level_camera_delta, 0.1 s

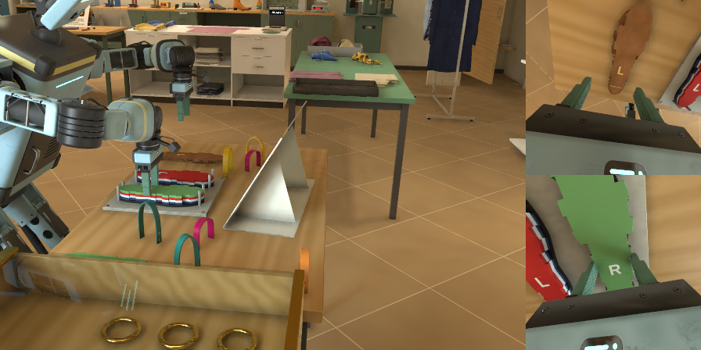R -314 585 1428, 0 100 0, -13 0 -99, 59. L -275 478 1854, -1 100 -1, -11 -1 -99, 76. Base. Camera 636, 1 35 93, 100 -2 0

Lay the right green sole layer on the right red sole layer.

R500500500500500500517 L500500500 B500500500
